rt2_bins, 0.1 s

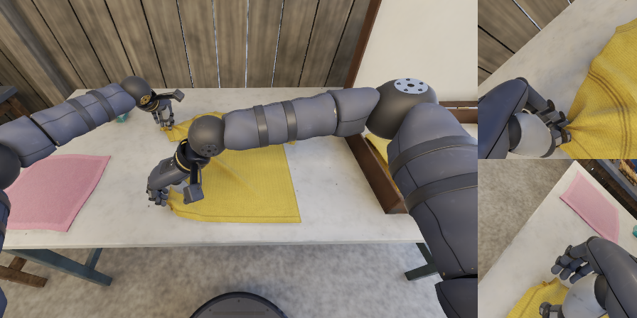R 374 157 58, 0 0 -100, -2 100 0, 40, tips 15 20 125, 21 74 125, 4 74 126, -13 76 122, -28 77 109. L 703 251 26, 0 0 -100, -100 -2 0, 0, tips 17 -37 125, 22 -51 126, 6 -50 127, -12 -47 122, -27 -49 109. Base. Head 0 49. Camera 128 0 491, 66 0 -75, 0 -100 0

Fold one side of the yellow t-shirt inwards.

0 129 130 127 128 128 128 150 128 128 128 128 128 128 128 128 128 128 128 128 128 128 128 128 128 128 128 128 128 255 128 128 128 128 128 128 128 128 128 128 128 128 128 128 128 128 128 128 128 128
